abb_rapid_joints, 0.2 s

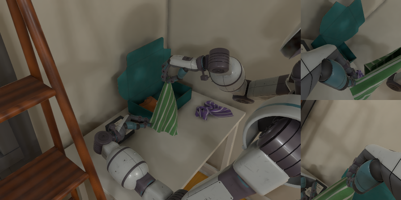R joints 67 25 -42 140 11 -99 46, 614 -7 404, 49 10 -86, 85 17 50, 0, tips 22 51 151, 30 70 154, 6 69 153. L joints 46 14 -5 77 98 -92 5, 673 73 157, -63 -76 -16, -77 64 0, 0, tips 21 -50 154, 33 -63 155, 5 -63 154. Torso joints 497. Base. Camera 7 776 999, 55 -60 -58, -74 -67 -1
T_ROB_R: MoveAbsJ [66.7,25.3,-42.1,139.7,10.7,-99.4,46.1], vmax, fine, tool0;
T_ROB_R: g_MoveTo 0.0;
T_ROB_R: Set_thumb [22.1,51.3,151.1];
T_ROB_R: Set_index [29.7,69.9,154.4];
T_ROB_R: Set_middle [5.6,69.4,152.7];
T_ROB_L: MoveAbsJ [46.3,13.9,-5.4,76.7,97.9,-91.8,5.3], vmax, fine, tool0;
T_ROB_L: g_MoveTo 0.0;
T_ROB_L: Set_thumb [21.1,-50.2,154.1];
T_ROB_L: Set_index [33.2,-63.4,155.3];
T_ROB_L: Set_middle [4.9,-62.7,154.3];
Set_torso [496.7];
Set_base [0.0,0.0,0.0];

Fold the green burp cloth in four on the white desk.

T_ROB_R: MoveAbsJ [66.7,25.3,-42.1,139.8,10.7,-99.3,46.1], vmax, fine, tool0;
T_ROB_R: Set_thumb [24.0,67.9,144.3];
T_ROB_R: Set_index [29.2,55.1,148.4];
T_ROB_R: Set_middle [6.1,65.6,150.7];
T_ROB_L: MoveAbsJ [46.1,14.2,-5.4,77.3,97.6,-91.7,5.6], vmax, fine, tool0;
T_ROB_L: Set_thumb [24.2,-77.0,143.5];
T_ROB_L: Set_index [29.0,-46.0,147.9];
T_ROB_L: Set_middle [6.8,-55.8,150.7];
Set_base [0.0,0.1,0.0];
